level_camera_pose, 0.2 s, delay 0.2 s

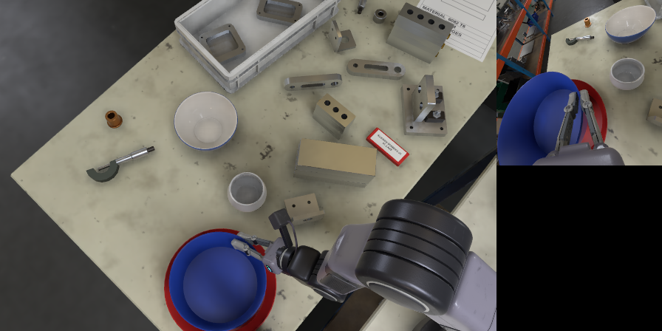R -18 808 143, -69 62 37, 58 18 79, 4. Camera 1860, -1 94 34, 100 1 0
R495702286431562537558518579004

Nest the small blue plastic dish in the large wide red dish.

R497702285431562537558518579000
